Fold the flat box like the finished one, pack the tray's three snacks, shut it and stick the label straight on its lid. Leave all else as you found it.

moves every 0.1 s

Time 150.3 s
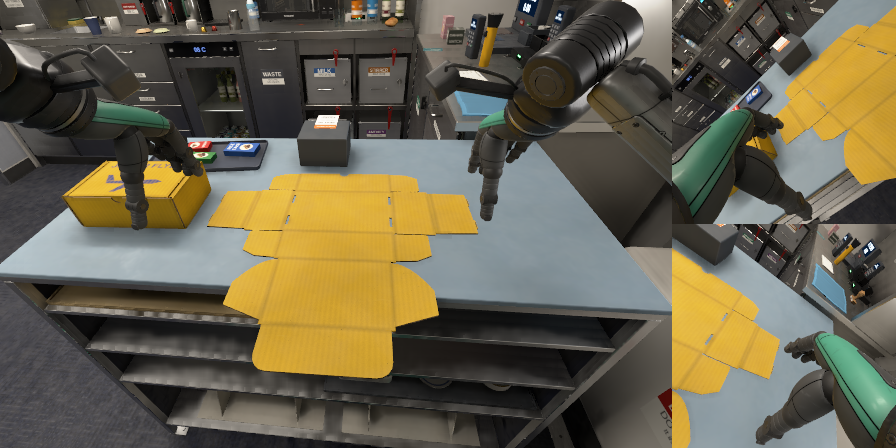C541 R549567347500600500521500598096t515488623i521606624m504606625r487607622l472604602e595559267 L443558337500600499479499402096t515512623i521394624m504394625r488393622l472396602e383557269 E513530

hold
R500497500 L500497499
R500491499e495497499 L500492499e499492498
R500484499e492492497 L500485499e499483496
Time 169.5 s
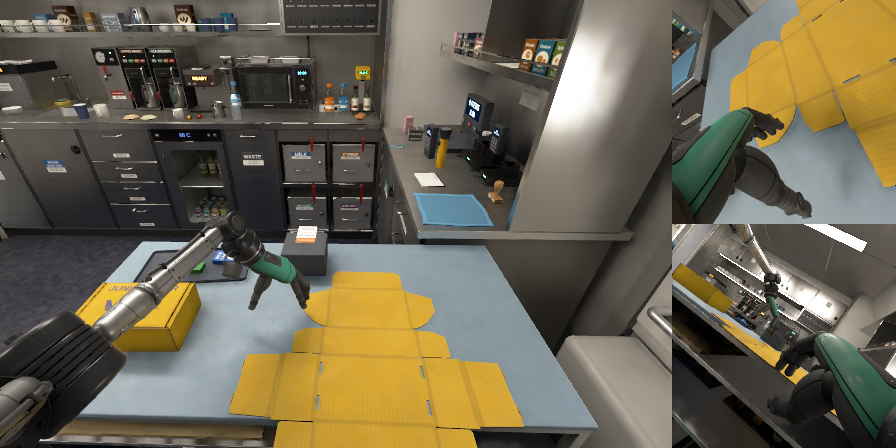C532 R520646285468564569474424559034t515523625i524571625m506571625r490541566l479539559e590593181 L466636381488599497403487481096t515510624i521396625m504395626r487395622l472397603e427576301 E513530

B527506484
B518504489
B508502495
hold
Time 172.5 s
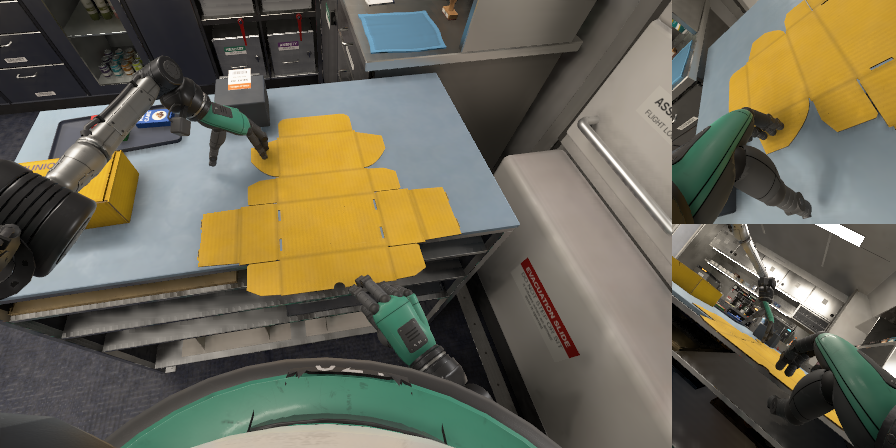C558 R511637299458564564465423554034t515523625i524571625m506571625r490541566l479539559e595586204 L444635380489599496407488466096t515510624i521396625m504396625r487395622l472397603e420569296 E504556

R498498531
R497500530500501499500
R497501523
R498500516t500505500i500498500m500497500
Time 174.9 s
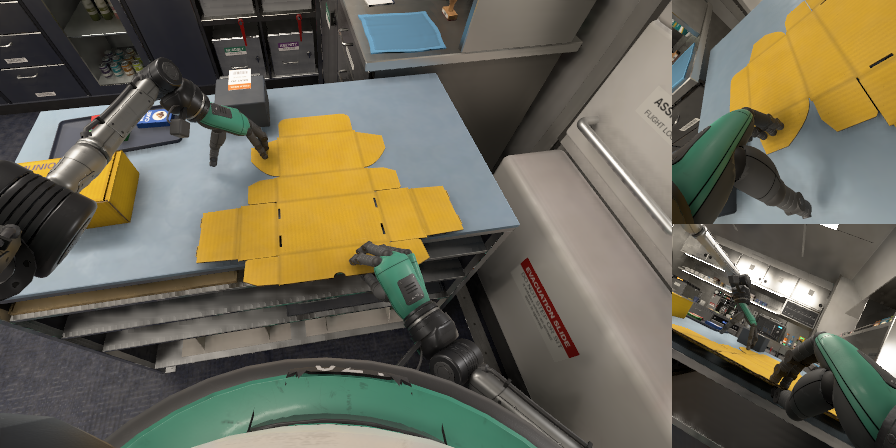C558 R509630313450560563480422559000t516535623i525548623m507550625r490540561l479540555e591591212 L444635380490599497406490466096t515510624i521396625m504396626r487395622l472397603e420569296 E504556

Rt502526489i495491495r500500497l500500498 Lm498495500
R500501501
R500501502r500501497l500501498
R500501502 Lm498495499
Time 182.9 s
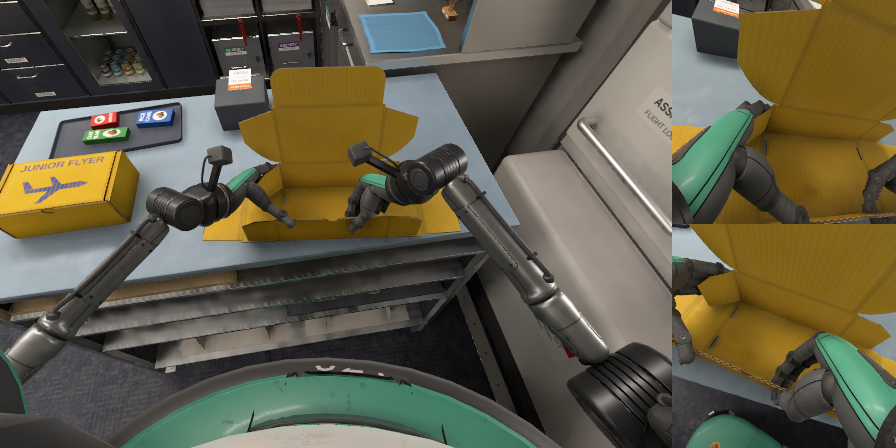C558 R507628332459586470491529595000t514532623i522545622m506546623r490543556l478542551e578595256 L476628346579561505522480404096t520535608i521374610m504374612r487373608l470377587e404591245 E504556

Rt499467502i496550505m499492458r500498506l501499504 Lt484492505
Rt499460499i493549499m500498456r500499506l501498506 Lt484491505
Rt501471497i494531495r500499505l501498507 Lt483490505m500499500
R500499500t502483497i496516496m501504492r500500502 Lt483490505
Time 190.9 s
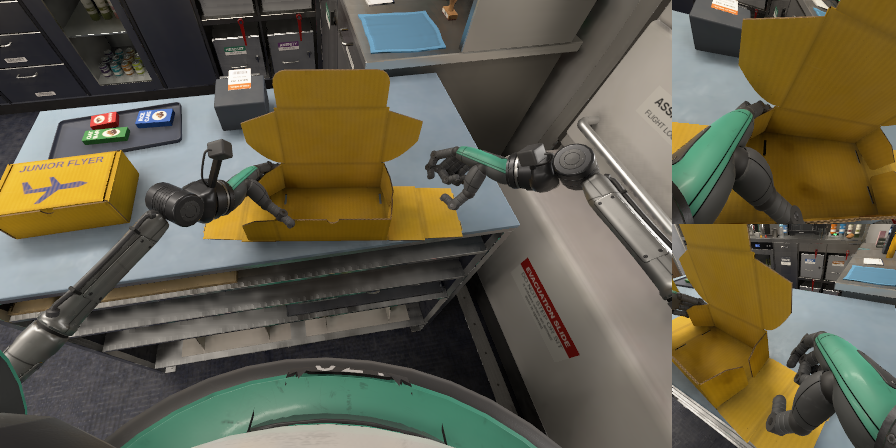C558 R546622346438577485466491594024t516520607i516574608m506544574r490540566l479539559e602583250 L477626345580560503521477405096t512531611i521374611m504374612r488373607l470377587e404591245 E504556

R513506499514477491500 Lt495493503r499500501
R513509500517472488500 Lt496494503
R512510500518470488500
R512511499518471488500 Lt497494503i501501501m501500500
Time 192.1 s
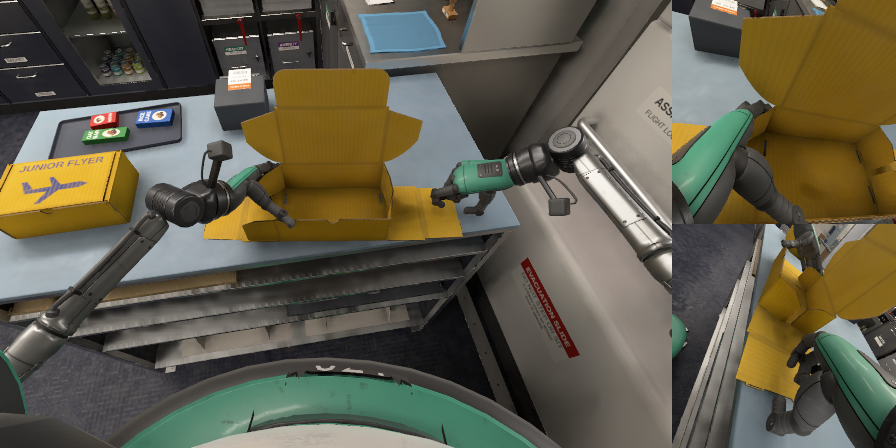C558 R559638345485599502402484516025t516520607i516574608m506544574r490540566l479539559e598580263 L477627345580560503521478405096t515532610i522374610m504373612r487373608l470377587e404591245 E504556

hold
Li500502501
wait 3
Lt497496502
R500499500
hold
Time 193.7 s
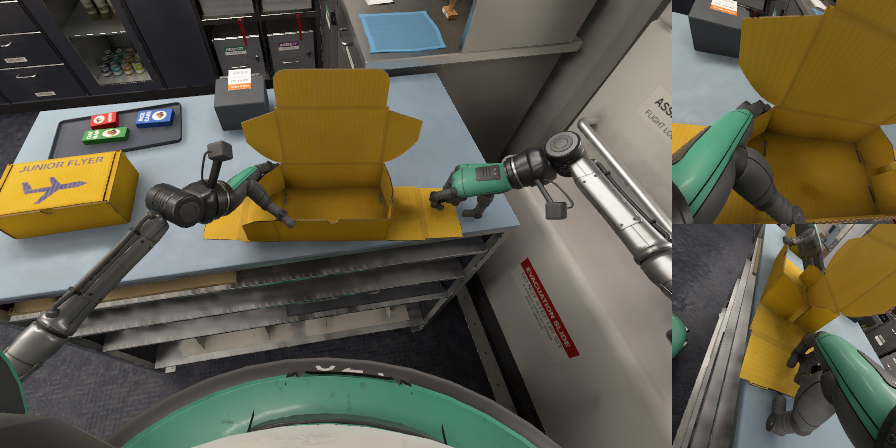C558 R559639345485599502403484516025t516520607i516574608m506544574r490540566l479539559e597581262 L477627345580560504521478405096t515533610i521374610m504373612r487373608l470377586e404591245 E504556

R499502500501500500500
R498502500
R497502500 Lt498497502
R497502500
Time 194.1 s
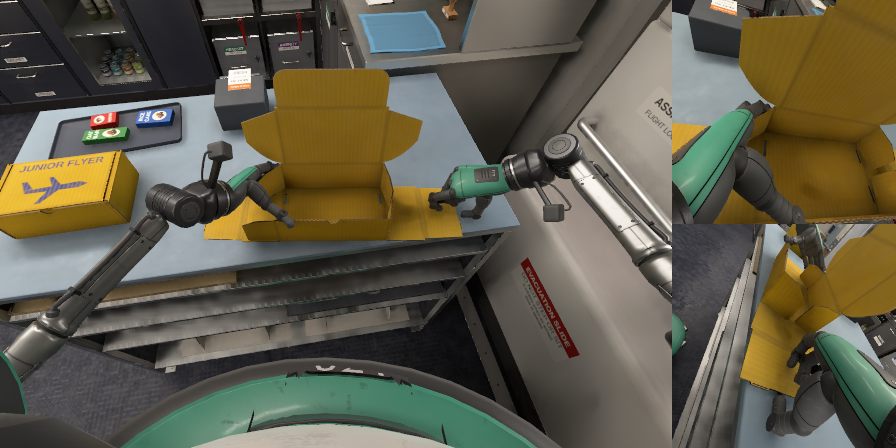C558 R559640345485599503403484516025t516519606i516574608m506544574r490540566l479539559e597581262 L477627345580560504521478405096t515533610i521374610m504373612r487373608l470377587e404591245 E504556

R496501500 Li501502502
R494501500
R494501500
R494501500
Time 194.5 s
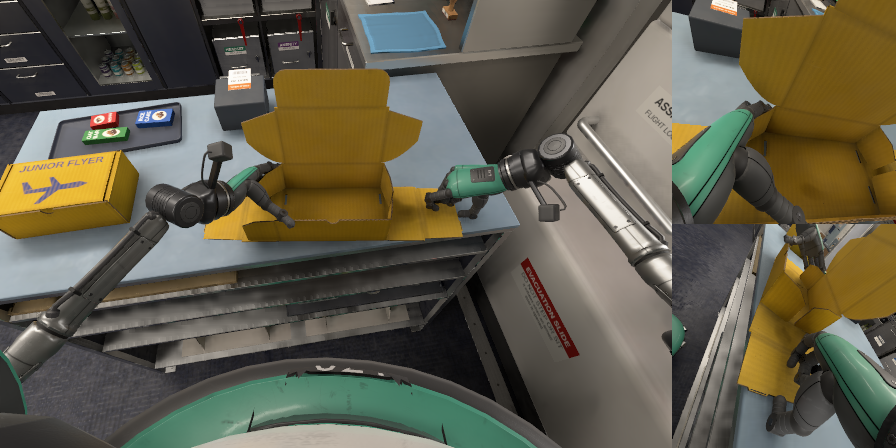C558 R557640345485599503403484516025t516519606i516574608m506544574r490540566l479539559e597582262 L477627345580560504521478405096t515533609i521373611m504373612r487373608l470377587e404591245 E504556

hold
R496502499 Lt497497502
hold
Li500503501
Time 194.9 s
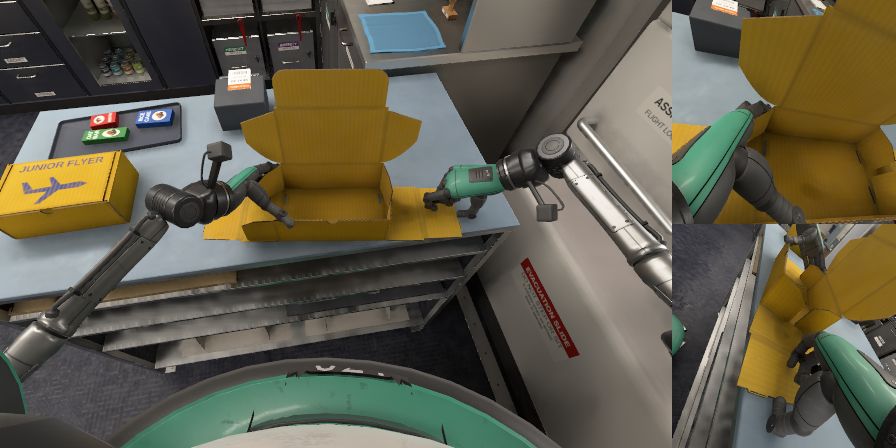C558 R556640345485599503403485516026t516519607i516574608m506544574r490540566l479539559e597582262 L477627345580560504521478405096t515534609i521373611m504373612r487373608l470377587e404591245 E504556

Rt501501500 Lt497496503
hold
hold
R499498500500500501500t502501500
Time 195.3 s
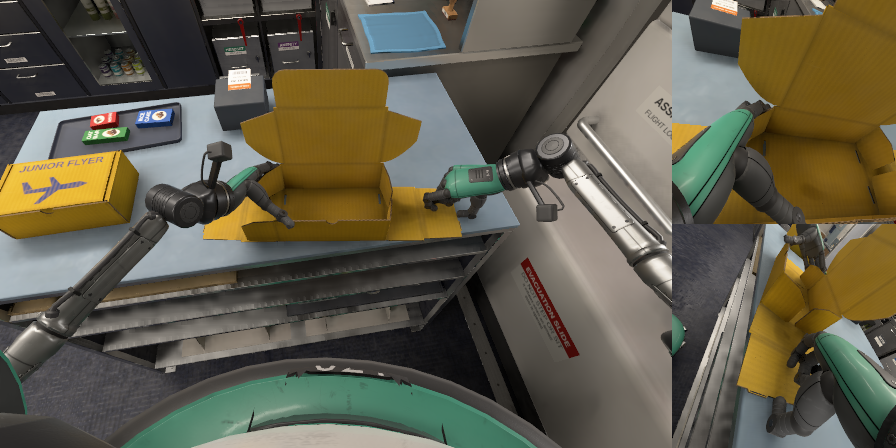C558 R556640345485599503402485516026t516518607i516574608m506544574r490540566l479539559e597582262 L477627345580560504521478405096t515534609i521374610m504373611r487373608l470377587e404591245 E504556

R498495500500500503500
R497489500500500505500t502502499
R495484499501500506500 Lt497495503
R492479499501500507500 Lt498494503
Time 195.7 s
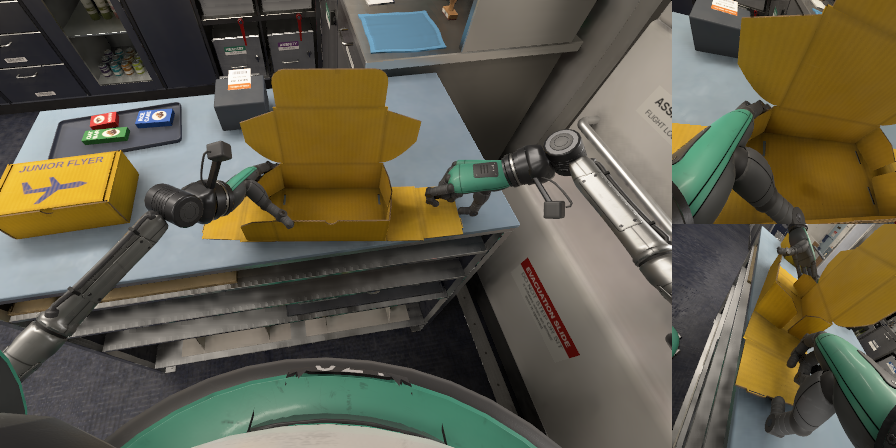C558 R556636345480598504403480516026t517518607i516574608m506544574r490540566l479539559e597582261 L477627345580560504521478405096t514534609i521374610m504373611r487373608l470377587e403591245 E504556

R488476500501501508500 Li501502502
R481476500501501509500 Lt498494504r501500499
R476477500502500510500t501503499 L501503500
R475484499501500509500t501503499 Li502503502m500501500
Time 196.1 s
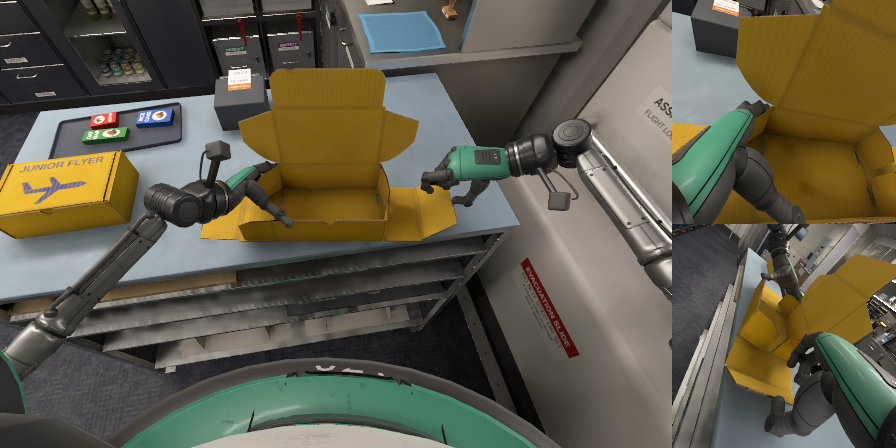C558 R550626345469595506406469516026t518518606i516574608m506544574r490540566l479539559e598582260 L476627346580560504521478405096t514533609i520373610m504373611r488373608l470377586e403591245 E504556

R480491500500500507500 Lt498495503
R494496500500500503500t500502499 Li502504503
R509498500500500500500 Lt498495503i502504503
R525503500500500499500t499500500 Li502504503m499501501
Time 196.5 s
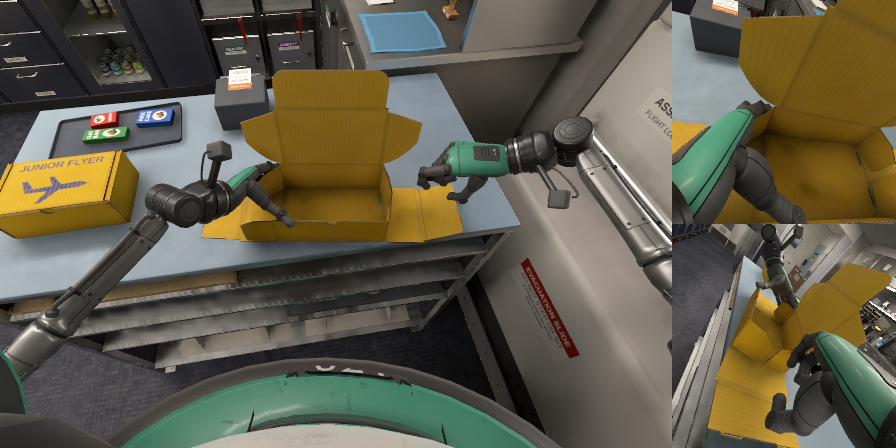C558 R548623344465594507408465516023t518521605i516574608m506544574r490540566l479539559e598583259 L477627345580560504521478405096t515533609i522374611m504374611r488373607l470377586e404591245 E504556

R533509500500500499500t499498501
R529522500
R519531500 Li500503501
R508530500 Lm501500500
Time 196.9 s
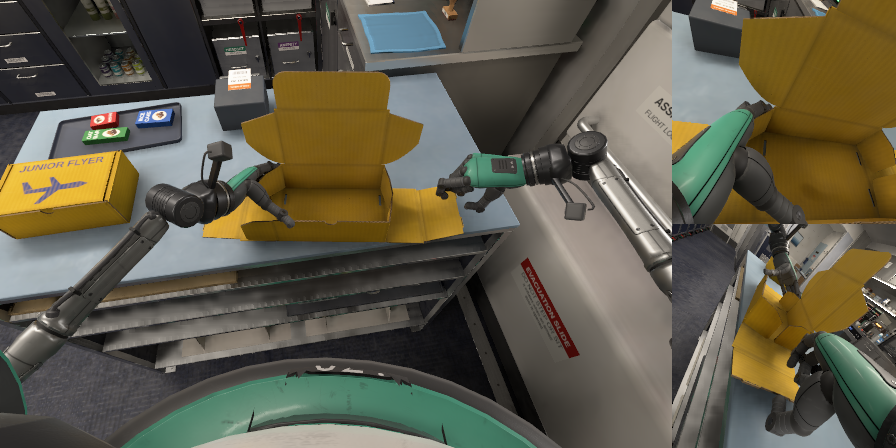C558 R558632345466594507408465516025t517519606i516574608m506544574r490540566l479539559e598582260 L477627345580560504521478405096t515533609i523375611m503374612r488373607l470377586e404591245 E504556

R503522501 Li499502501
R500511501 Lt497496503
R500504500500500499500 Li499501501
Li499501501
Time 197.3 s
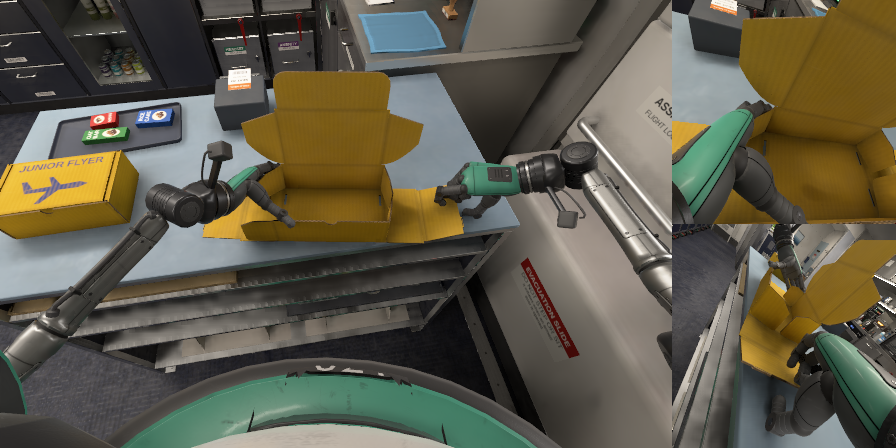C558 R558636345466594507407466516025t517519606i516574608m506544574r490540566l479539559e596583261 L477627345580560503521478405096t516533610i522375611m504374612r488373607l470377586e404591245 E504556

hold
Li499501501
R495501498499501500500
R487503494499502500500 Li499502501
R480503493499502500500
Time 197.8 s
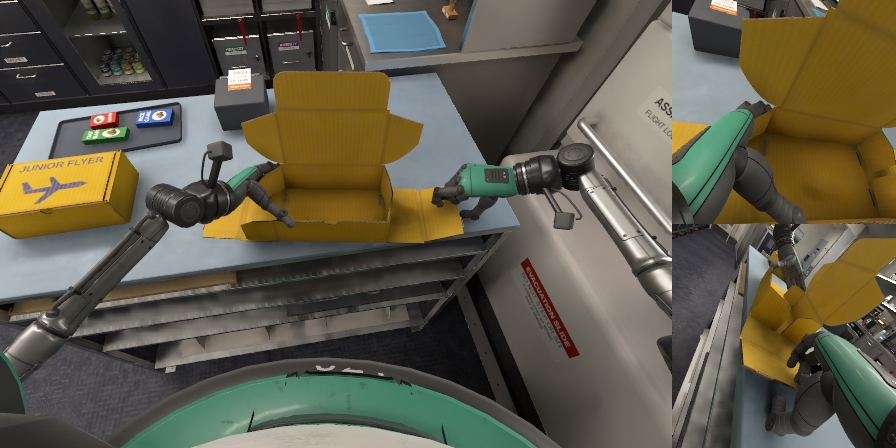C558 R557637344466594506408466517025t517519606i516574608m506544574r490540566l479539559e596584259 L477627345580560504521478405096t516533610i521374611m504374612r488373607l470377586e404591245 E504556

R478501497 Lt496495503
R480496500
R485488501500500499500e503498500
R489480500 Li499501500
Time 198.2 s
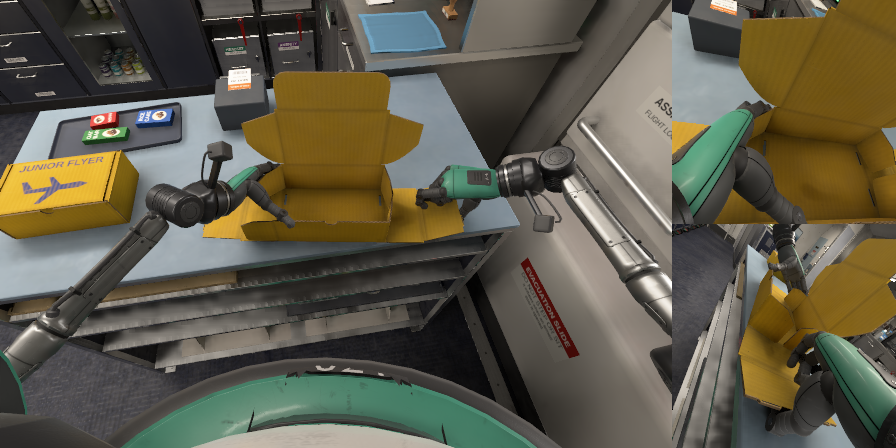C558 R548635343467594506408467518025t517519606i516574608m506544574r490540566l479539559e595585258 L477627345580560503521478405096t515534609i521375611m504374612r488373607l470377586e404591245 E504556

R489475500500500498500
R485471501499500497500 Lt496495503
R480465501499500496500 Lr499500501
R474463501499500495500 Li500501501
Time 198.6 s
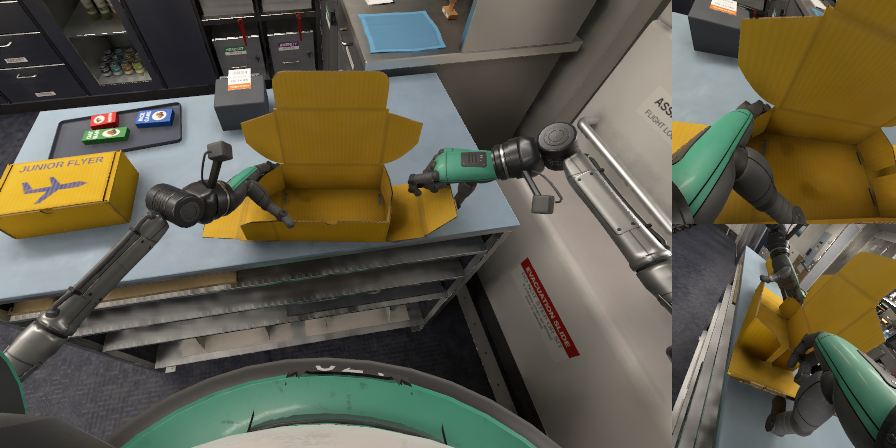C558 R543624343471596505406471518025t517519606i516574608m506544574r490540566l479539559e598583259 L477627345580560503521478405096t515534609i520374610m504373612r488373607l470377586e404591245 E504556

R469465501499500495500
R463471501499500495500t500501500 Lt496494504
R459477501499500495500 Lm499500500
R455485501499500496500 Lt496493504
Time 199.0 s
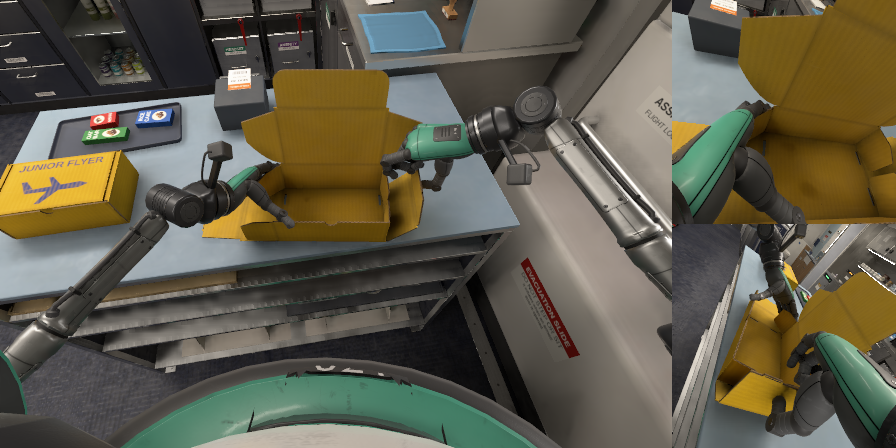C558 R529612343478598504404478519025t517519606i516574608m506544574r490540566l479539559e595581264 L477627345580560504521478405096t515534609i521373610m504373611r487373608l470377586e404591245 E504556

R454493501499500496500 Li501502502
R455504501499500496500
R461515501499500497500 Li501503502
R470522501 Lm501500500
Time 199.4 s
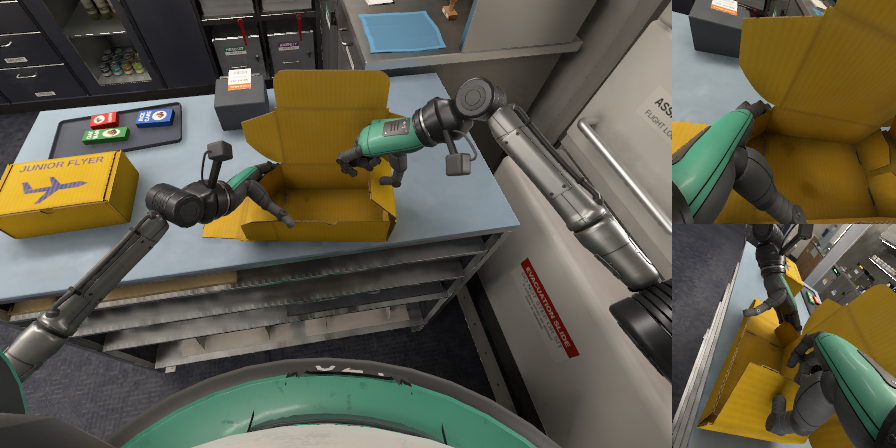C558 R511613343484599502403484519024t517520606i516574608m506544574r490540566l479539559e587582271 L477627345580560504521478405096t515533609i521373610m503373611r487373608l470377586e404591245 E504556

R480523501
R493513500t498493504i499506503 Lt496495503
R506498499t495487511i499507507
R523483500t496485511i499507507
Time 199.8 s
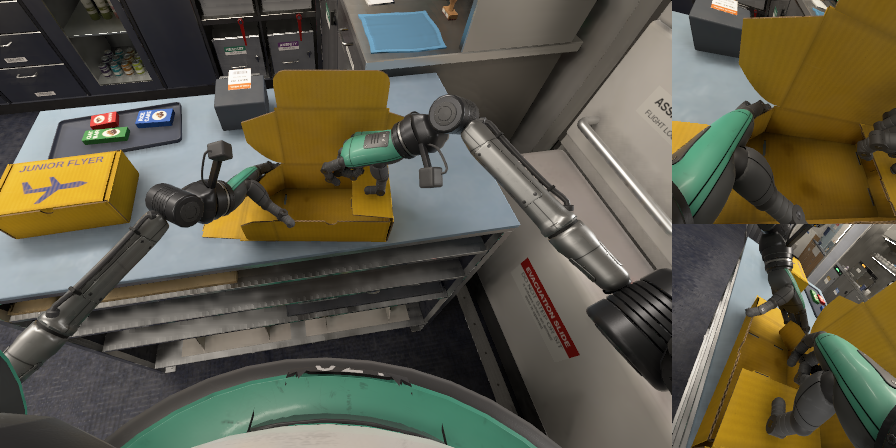C558 R507617343484599502403484519031t515515610i515579611m506544574r490540566l479539559e584584272 L477627345580560504521478405096t515533610i521374610m504373611r487373608l470377586e404591245 E504556

R538471500t495488508i500505506
R552466500500500502500t498492503 Li500503501
R562467499501499504500t499497501 Lt495496502
R568478498501497505500t501501500
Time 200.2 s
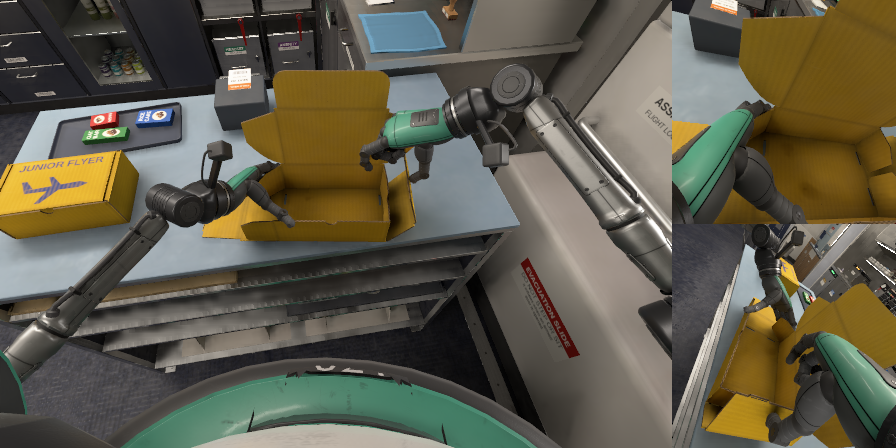C558 R526606343482598503404481519046t511503618i515584617m506544574r490540566l479539559e595579268 L477627345580560503521478405096t515533610i521375610m504373611r487373608l470377586e404591245 E504556

R572492498500493505500t503505498
R573504497500490504500t503506498 Lr501500500
R572510498500488504500
R564511497500489503500t501502499 Lt496497502i499501502
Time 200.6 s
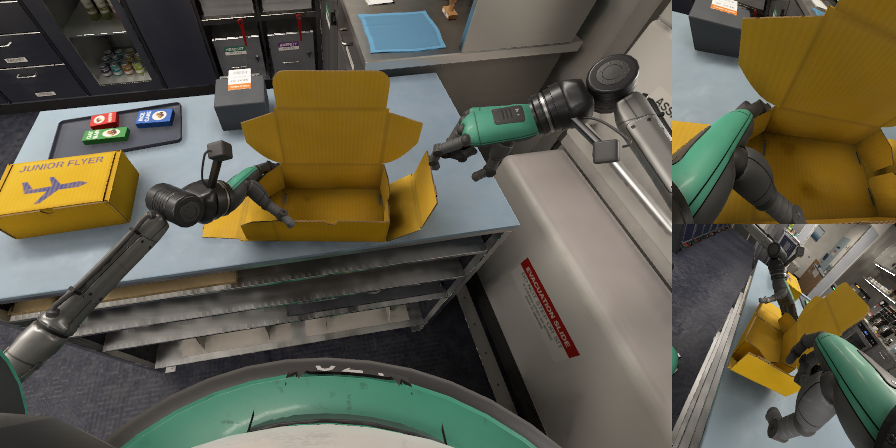C558 R554605342475597501403475507041t514508616i515584617m506544574r490540566l479539559e603575263 L477627345580560504521478405096t515533609i521375610m504373611r488373608l470377586e404591245 E504556

R550509498500491503500
R533504499500494502500 Lr500500499
R515502499
R504500500
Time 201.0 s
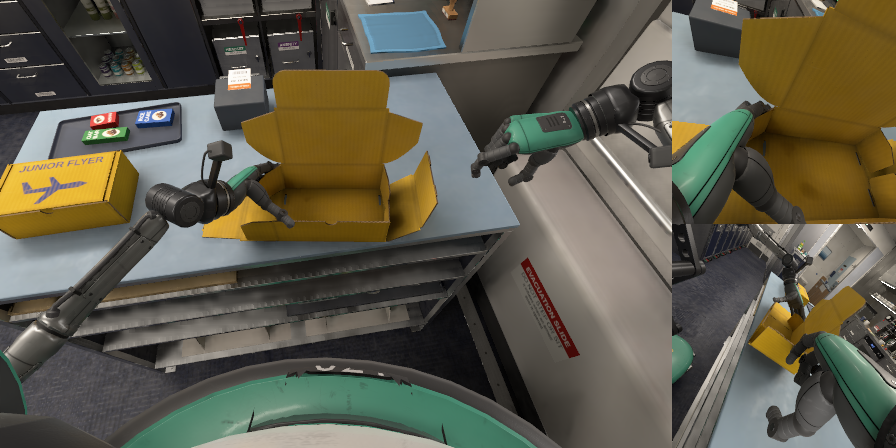C558 R568608341472596499404472499040t515509616i515584617m506544574r490540566l479539559e604573264 L477627345580560504521478405096t515534609i521373610m504373611r488373607l470377586e404591245 E504556

hold
Li500503501r500500501
hold
hold
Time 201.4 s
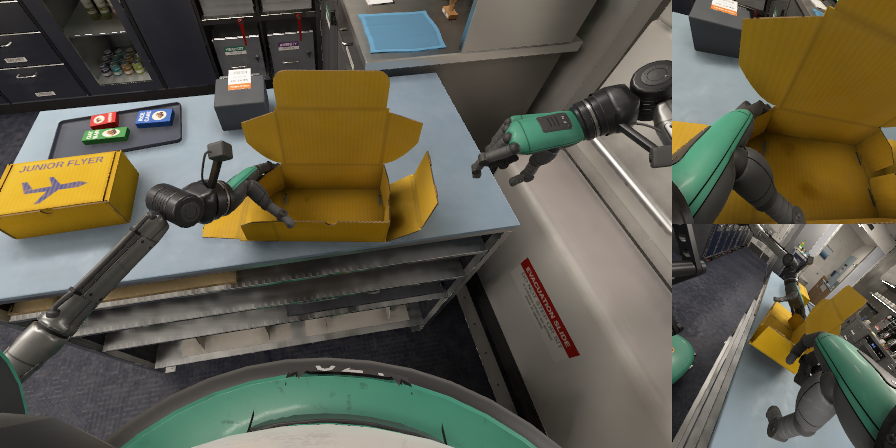C558 R568608341472596499404472499040t515509616i515584617m506544574r490540566l479539559e605573264 L477627345580560504521478405096t515534609i521374610m504373611r488373608l470377586e404591245 E504556

Rt501498502i500503503m500500505 Lt496496503i501502501
Rt502492506i502510507m499505523
Rt501485508i504514508m499528544 Lt496495503
Rt495483505i507514505m500552544
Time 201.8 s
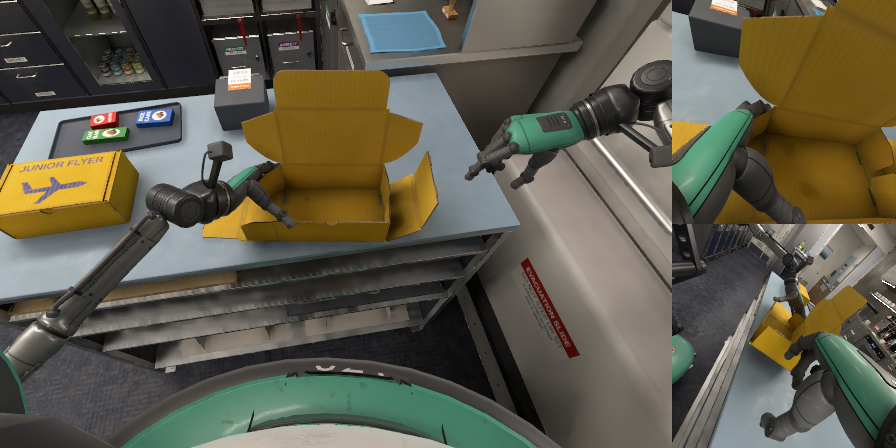C558 R568608341472596499404472499064t516498623i518597625m505556609r490540566l479539559e605573264 L477627345580560504521478405096t515534609i521374610m504373611r488373608l470377586e404591245 E504556

Rt500488502i506511501m501553528
Rt501493499i505506499m502538508 Lr499501500
Rt502497499i502503499m501518500
Li500502502
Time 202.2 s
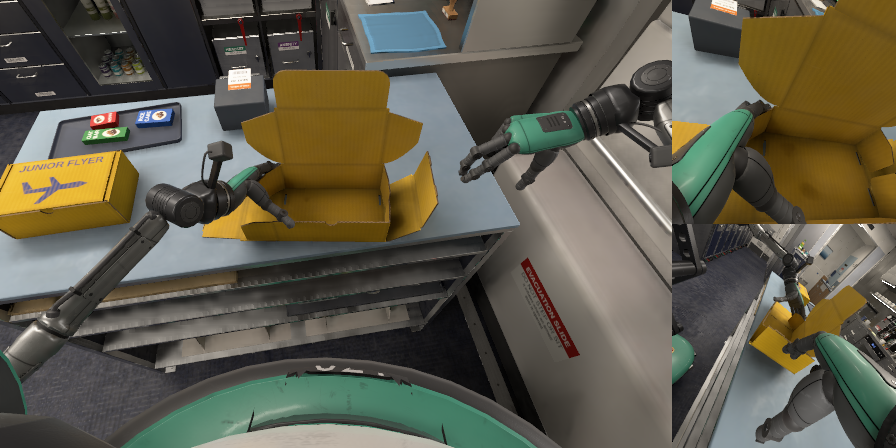C558 R568608341472596499404472499096t515488623i523603625m506604625r490540566l479539559e605573264 L477627345580560504521478405096t515534609i521374610m504373611r487374608l470377586e404591245 E504556

hold
Lt496494504r500499500
hold
hold
R492504500500500502500t500512502i500495500m500494500
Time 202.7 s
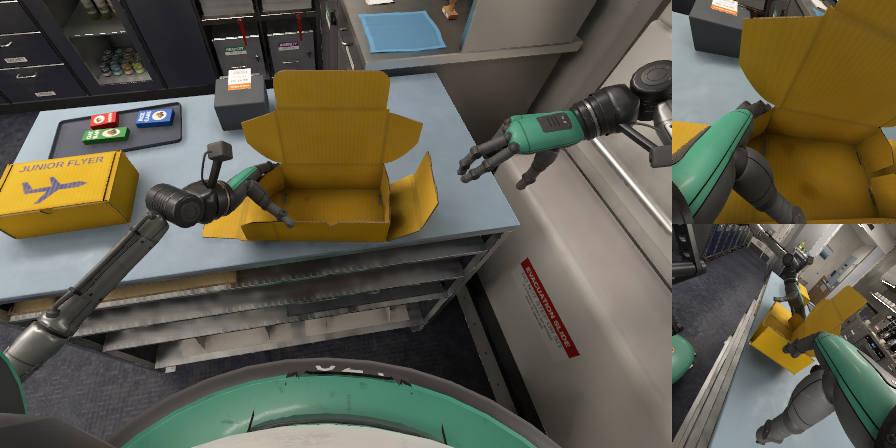C558 R568608341472596499404472499096t515488623i524603625m506606625r490540566l479539559e605573264 L477627345580560504521478405096t515534609i521374610m504373611r487373608l470377586e404591245 E504556

R483510501500500506500i500490500m500488500
R470517501500499510500i500490500m500488500
R461520502501499513500t500506500m500495500e483515502
R454517501500500514500i500500499m500496500
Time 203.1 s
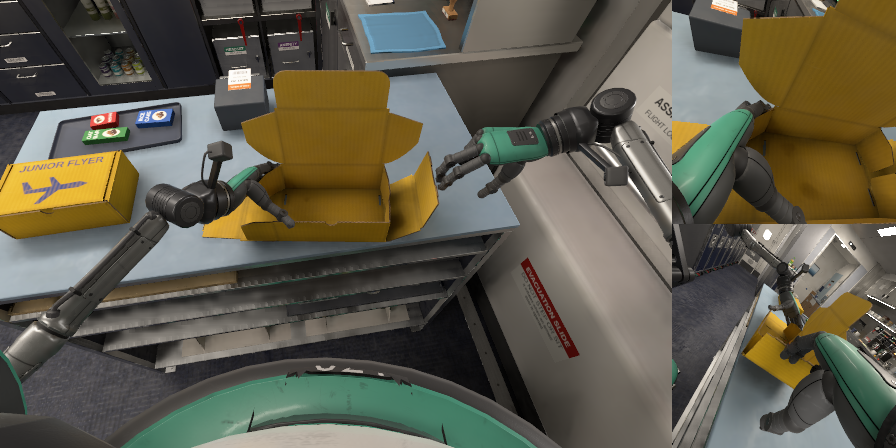C558 R557614341461592499408461498078t515500624i523592626m506594625r490540566l479539559e600578264 L477627345580560504521478405096t515534609i521374610m504373611r487373608l470377586e404591245 E504556

R452511501500500514500t500503500
R452507500500500513500t500509501i500496500m500493500r500501499l500500499 Lt496494504
R454504499500500511500t500501500i500499500m500499500r500501500l500500501
R459507499500501508500t500499500 Lt496493504i499503501
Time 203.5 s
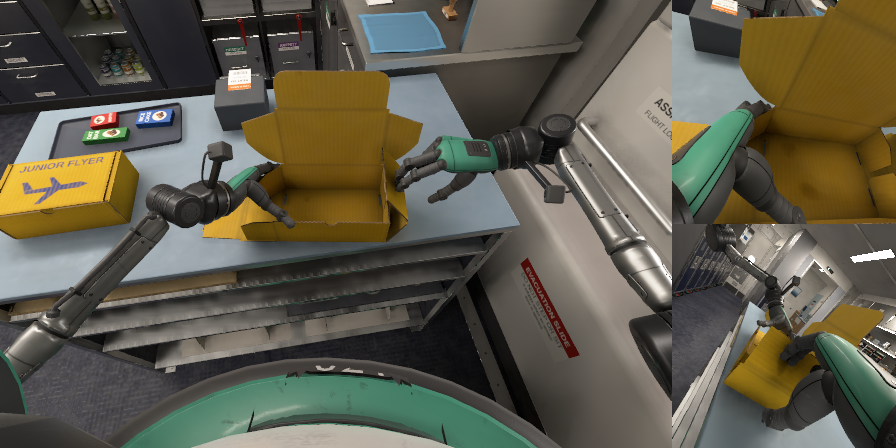C558 R535617341444583498417444498069t515506625i523590626m506590625r490540565l478539559e591584265 L477627345580560504521478405096t515534609i521374610m504373611r487373608l470377586e404591245 E504556

R465511499500501506500i501501500r500500501l500500501
R470511500501501500500
R473508500503501495500
R475506500505503490500t500499500
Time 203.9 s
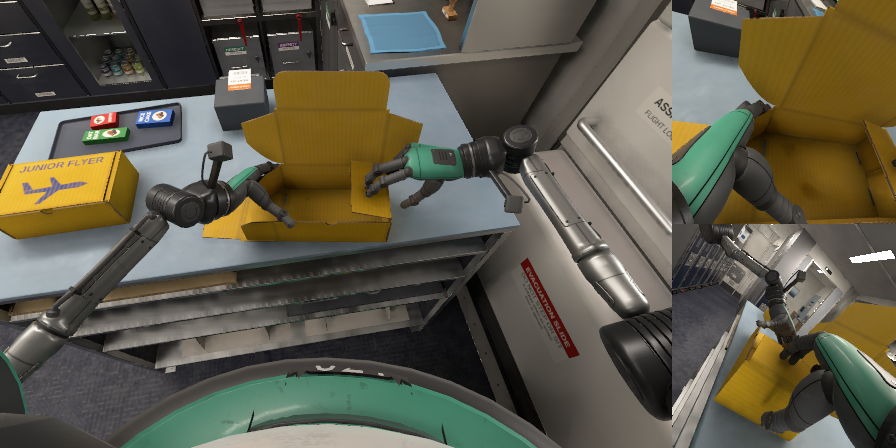C558 R523621341445583502417445498073t515503625i524591626m506592625r490540566l478539560e585588265 L477627345580560503521478405096t515533609i521375610m504373611r487373608l470377586e404591245 E504556

R478506500507504488500t500502500i500498500m500497501
R486506500508504489500t500504500m500498500l501500499 Lt496495503i500502501
R494506500509504491500t501512500i499495500m500494500r500500498l501500498 Lr501501500
R499506500509504491500t500506500i499498500m500498499r500500497l501500497e510500491
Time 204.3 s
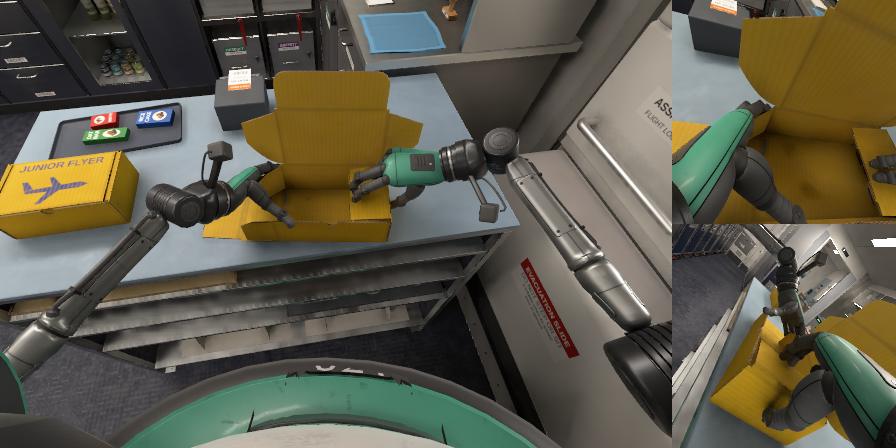C558 R518623342457589512410457497067t515507625i524589625m506589625r490540566l479539559e587589262 L477627345580560503521478405096t515533610i521374610m504373611r487373608l470377586e404591245 E504556

R499505500508504491500t500506500i499496500m500496500 Li501502502
R499505501508503491500t500505500i500494500m500496500r500501498l500501498
R498506501508503492500m500495500 Lr500499500
R499506501509503492500t500505500i500494500m500496500 Li500502502
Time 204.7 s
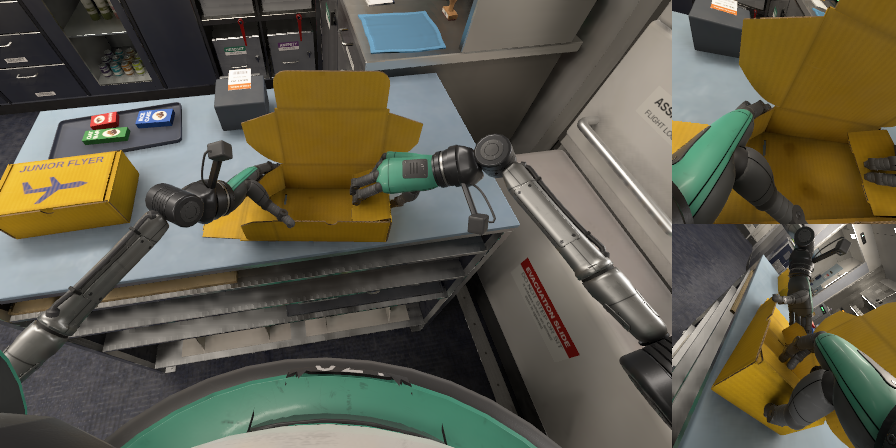C558 R518625342470592526405469497056t516513625i524585625m506583625r490541563l479540556e590589259 L477627345580560503521478405096t515533610i521374610m504373611r488373608l470377586e404591245 E504556

R500505500509503492500t500506499m500496500
R501505500509502492500t500506499i499495500 Lt495496502
R501504500509502493500t500506499i500495500m500496500
R501505500510502493500t500505500i500494500m500496500
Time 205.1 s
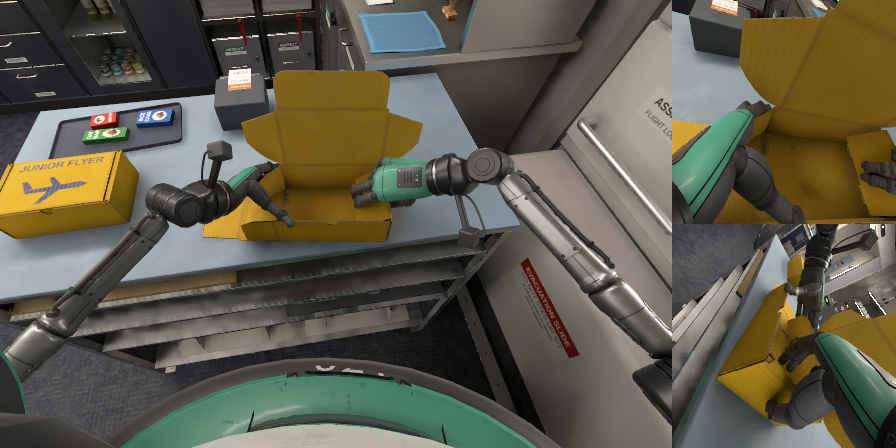C558 R519627343480591537402479497048t516517624i524581625m506579625r490541563l479540556e592589256 L477627346580560504521478405096t515533610i521373611m504373611r488372608l470377586e404591245 E504556

R501505501509502493500t499505500 Lt496496502
R501504501508502493500t500505500i500495500m500497500 Li500503501
R501503501507501493500t500507499i499495499m500496499
R502503500507500493500t500507499i499494499m500496499 Lt496497502
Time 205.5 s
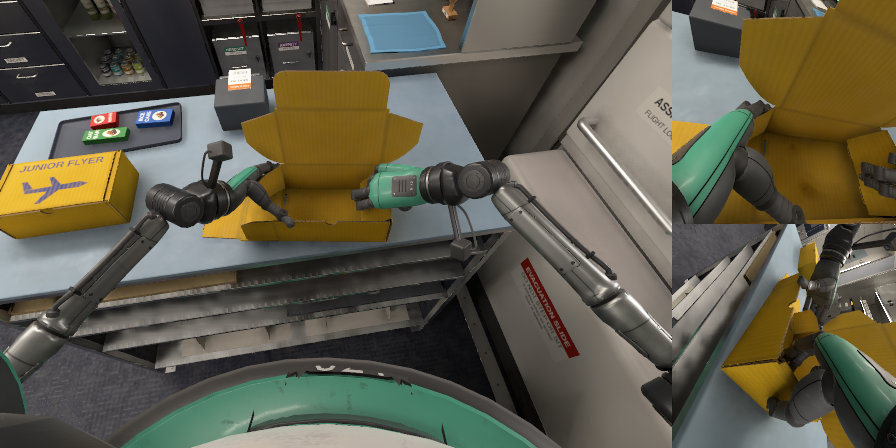C558 R520628343490586549401490497039t516522624i524576625m506574624r490541563l479540556e593589253 L477627345580560504521478405096t515533609i521374610m504373611r488372608l470377586e404591245 E504556

R502503501506500493500t500508498i499494499m500495499r500500499
R502503501505501494500t500509499i500494500m500496500
R501503501505501494500t500509499i500493500m500496500
R502502500504500494500t500509499i500493500m500496500r500500499l500500499 Lr500501500
